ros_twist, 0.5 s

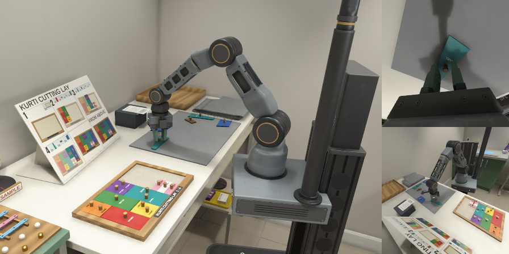R 493 -172 35, 0 1 -100, -89 -46 0, 25. Base. Camera 255 1140 651, 7 -92 -39, -99 -10 5

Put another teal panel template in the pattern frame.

twist: {linear: {x: 0.000, y: 0.001, z: -0.008}, angular: {x: 0.00, y: 0.00, z: 0.00}}
gripper: {position: 0.000}
cmd_vel: {linear: {x: 0.000, y: 0.000}, angular: {z: 0.000}}
